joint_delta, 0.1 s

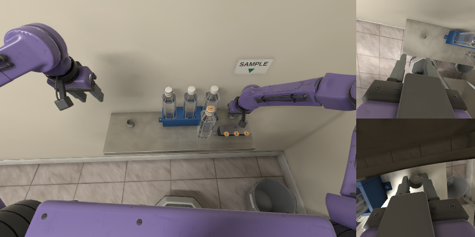R joints 107 29 29 89 -74 -34 58, 573 -247 26, 26 2 -97, 8 -100 0, 33. L joints 118 78 77 127 -51 -110 89, 433 295 301, 21 1 -98, 9 -100 0, 44. Torso joints 784. Base. Head 3 59. Camera 118 4 705, 52 3 -85, 5 -100 0

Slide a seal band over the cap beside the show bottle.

R534512499526515481499497 L500501500501500500500500 B500500500 E500500
